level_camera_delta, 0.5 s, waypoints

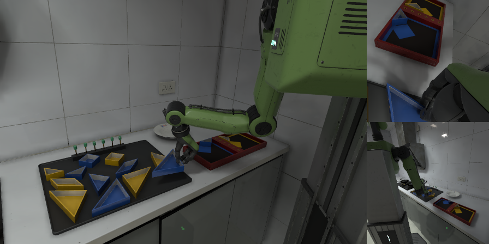R 14 465 779, -31 95 -1, 87 29 39, 0, tips 15 38 124, 23 53 125, 6 53 124, -10 43 56. Base. Camera 550, 2 36 93, 100 -6 0

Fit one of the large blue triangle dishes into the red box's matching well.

R570489555510442493500t502516494i498494497m500493497r500500500 B500500500
